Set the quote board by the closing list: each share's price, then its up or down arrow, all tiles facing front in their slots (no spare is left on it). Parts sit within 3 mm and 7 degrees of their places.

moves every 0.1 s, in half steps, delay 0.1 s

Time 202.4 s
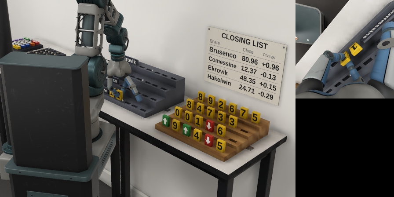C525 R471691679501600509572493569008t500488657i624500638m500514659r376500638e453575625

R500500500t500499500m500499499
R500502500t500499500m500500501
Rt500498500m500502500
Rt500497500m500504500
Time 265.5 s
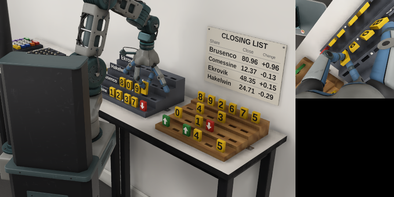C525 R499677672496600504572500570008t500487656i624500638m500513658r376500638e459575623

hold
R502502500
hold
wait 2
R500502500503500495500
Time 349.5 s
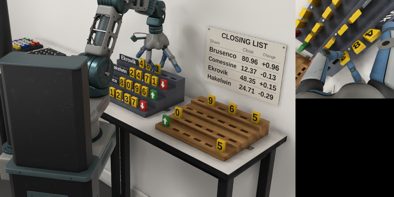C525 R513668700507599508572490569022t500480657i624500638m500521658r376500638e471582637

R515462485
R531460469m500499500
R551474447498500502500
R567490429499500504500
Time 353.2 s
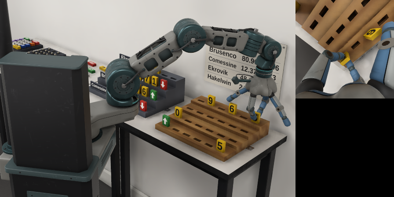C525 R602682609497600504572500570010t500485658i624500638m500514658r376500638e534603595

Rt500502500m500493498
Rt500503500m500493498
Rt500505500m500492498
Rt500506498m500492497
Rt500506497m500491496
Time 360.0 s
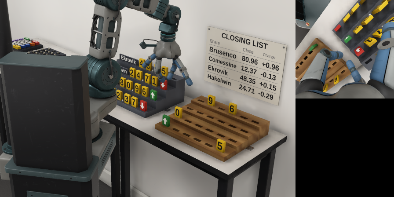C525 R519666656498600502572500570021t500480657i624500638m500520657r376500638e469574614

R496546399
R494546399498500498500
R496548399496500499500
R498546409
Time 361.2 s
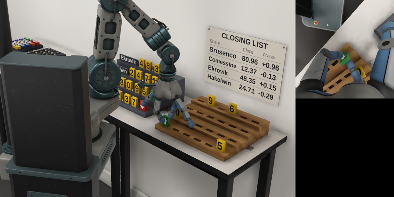C525 R519691620500600500572500569021t500480657i624500638m500520657r376500638e471573607

hold
Rt500506500m500494500
hold
Rm500494500
Rm500495500
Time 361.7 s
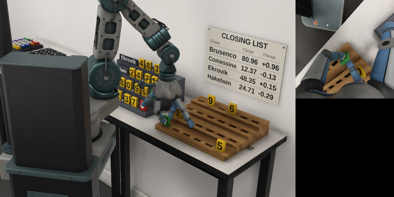C525 R519691620500600500572500569013t500484657i624500638m500517658r376500638e471573607

Rm500495500
Rt500502500m500494499
Rm500493499
Rt500504500m500492497
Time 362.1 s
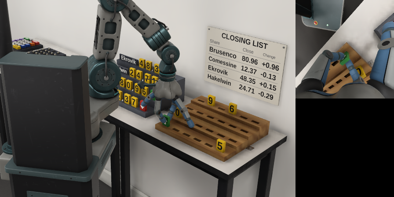C525 R519691620500600500572500569009t500485658i624500638m500513658r376500638e471573607

Rt500505499m500491496
Rt500506498
Rt500507496m500494496
hold
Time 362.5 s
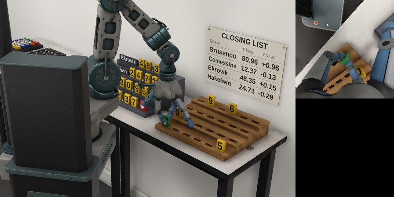C525 R519691620500600500572500569008t500486659i624500638m500512659r376500638e471573607

R500500498
R500488498
R500472500e472498504
R501454504e459498508
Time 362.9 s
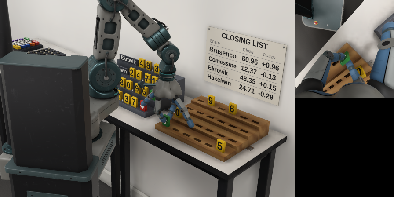C525 R519690620500600500572500569008t500487658i624500638m500514659r376500638e470573607

R500440512e454498505
R507428533e462498504
R511424555
R513436577
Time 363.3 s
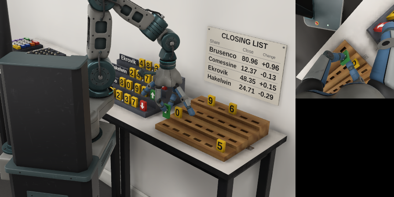C525 R519678623500600500572500569008t500487657i624500638m500514659r376500638e461572608

R516448591
R518460598
R518468602
R518472602
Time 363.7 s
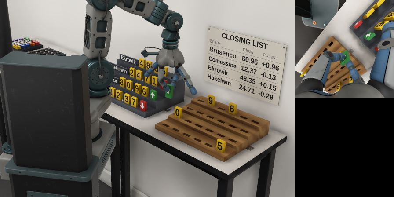C525 R522666641500600499572500569008t500487657i624500638m500514659r376500638e462573612

R518474602
R518474602
R518476600
R517482595
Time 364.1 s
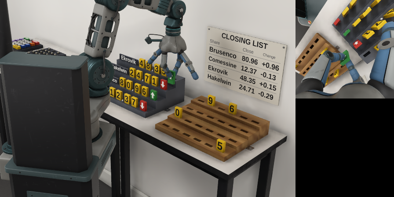C525 R526660663500600499572501569008t500487657i624500638m500514659r376500638e470576621

R515490585
R511506563
R508520541
R504524520
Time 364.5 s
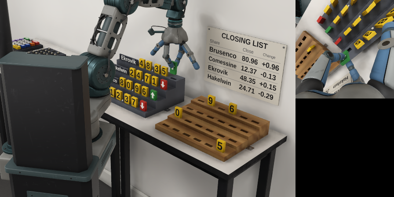C525 R529658681500600499572501569008t500487657i624500638m500514659r376500638e478582631

R501522506
R500514500
hold
hold
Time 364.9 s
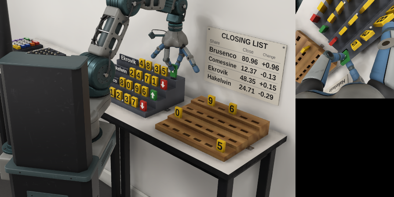C525 R529662684500600500572500569008t500487657i624500638m500514659r376500638e479583634

R500500498
R500500498502500500500
R500506498504500497500
R498512498504500497500
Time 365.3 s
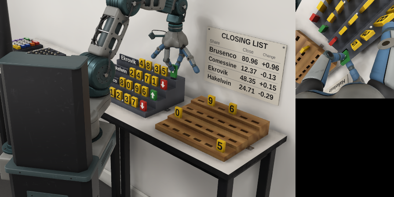C525 R529663683500600501572499569008t500487657i624500638m500514659r376500638e479583633

R498514500504500497500
R500514500
R502516500
R500518500
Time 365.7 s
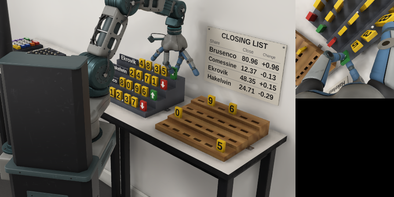C525 R529666683502600503572497569008t500487657i624500638m500514659r376500638e478582632

R500512500
R500504500
hold
hold
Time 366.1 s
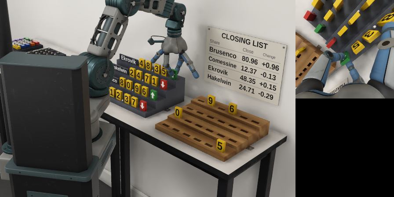C525 R529668683502600503572497569008t500487657i624500638m500514659r376500638e478583633

Rt500499500m500499499
R500502500t500499500m500501500
Rt500498500m500502500
Rt500497500m500504500
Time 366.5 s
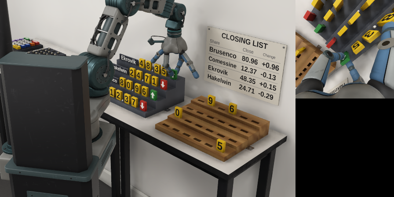C525 R529668683502600503572497569010t500486658i624500638m500515659r376500638e478583633

Rt500493500m500507499
Rt500495500m500505499
hold
R500498500t500495500m500504500
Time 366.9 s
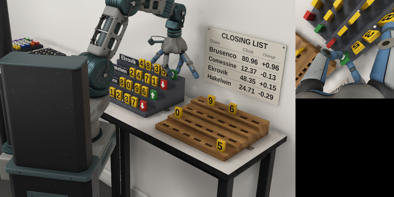C525 R529668683502600503572497569022t500480658i624500638m500521658r376500638e478583633

R500486500t500484500m500515500
R500470498t500475500m500527500
R495452497t500476500m500525500
R486440493m500517499
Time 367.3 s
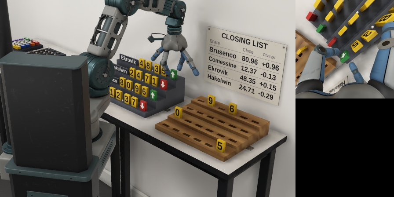C525 R529664683502600503572497569058t500461658i624500638m500538658r376500638e478582632

R463436477503494495500
R439440461506488489500
R420450449507486486500
R411462444508486488500
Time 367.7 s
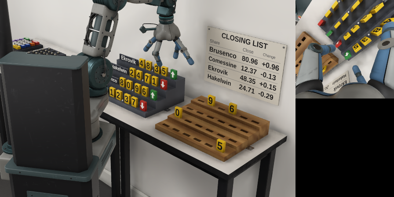C525 R520651677507600507568490573080t500451658i624500638m500550657r376500638e467576625

R409474443508484488500
R407480441505484487500e385494423
R407484441505484487500e384506421
R407488443506486489500
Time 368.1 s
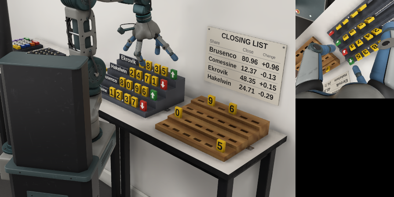C525 R501645665516598514557479579080t500451658i624500638m500550657r376500638e443572607

R411490444506486489500
R418494449506488489500
R435496458504490491500
R453498469503492495500
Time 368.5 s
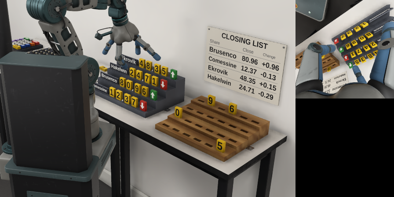C525 R483643654523595522547469583080t500451658i624500638m500550657r376500638e421578589

R476500482
hold
R500500500498500500500
R500500502
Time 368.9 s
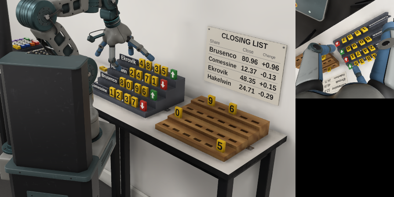C525 R478643651524594524544468584080t500451658i624500638m500550657r376500638e414582582

hold
hold
hold
hold
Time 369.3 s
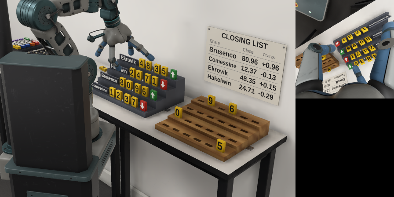C525 R478643651524594523544468584080t500451658i624500638m500550657r376500638e414582582

hold
hold
hold
hold
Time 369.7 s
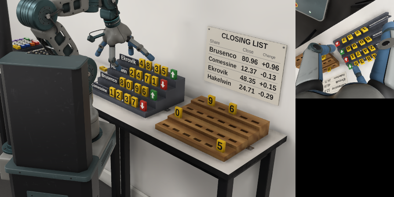C525 R478643651524594523544468584080t500451658i624500638m500550657r376500638e415582582

hold
hold
hold
hold
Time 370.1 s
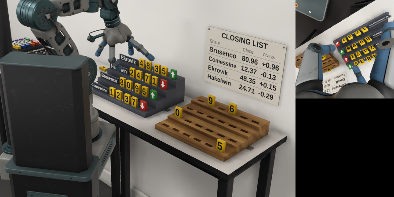C525 R478643651524594523544468584080t500451658i624500638m500550657r376500638e415582582

done
